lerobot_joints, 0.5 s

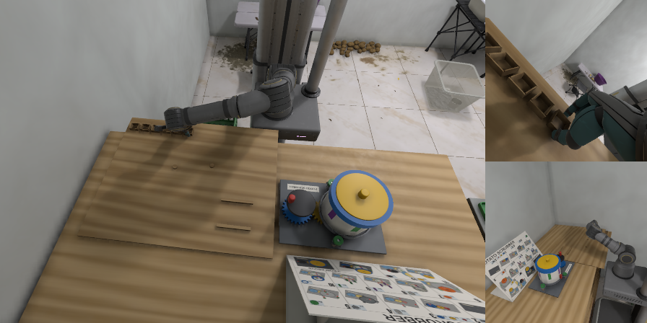R joints 1 60 -73 94 23 79 104, 234 -349 860, 0 -1 -100, -100 1 0, 13, tips 13 21 104, 13 57 105, 5 37 57. Torso joints 479. Base. Camera 830 -87 1621, -53 -4 -85, -8 100 0
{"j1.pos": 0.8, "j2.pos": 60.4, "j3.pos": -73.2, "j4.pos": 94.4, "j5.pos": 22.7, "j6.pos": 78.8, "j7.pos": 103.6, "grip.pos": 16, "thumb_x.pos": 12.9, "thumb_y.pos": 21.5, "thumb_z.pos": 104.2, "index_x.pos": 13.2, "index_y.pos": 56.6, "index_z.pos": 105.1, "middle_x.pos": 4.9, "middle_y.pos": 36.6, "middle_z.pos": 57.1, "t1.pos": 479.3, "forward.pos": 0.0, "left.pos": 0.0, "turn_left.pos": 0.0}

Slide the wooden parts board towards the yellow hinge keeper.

{"j1.pos": 2.4, "j2.pos": 61.7, "j3.pos": -72.0, "j4.pos": 89.6, "j5.pos": 23.3, "j6.pos": 81.4, "j7.pos": 105.1, "grip.pos": 0, "thumb_x.pos": 17.6, "thumb_y.pos": 57.1, "thumb_z.pos": 87.0, "index_x.pos": 19.1, "index_y.pos": 21.3, "index_z.pos": 85.5, "middle_x.pos": 5.0, "middle_y.pos": 37.6, "middle_z.pos": 52.8, "t1.pos": 479.3, "forward.pos": 0.0, "left.pos": 0.0, "turn_left.pos": 0.0}
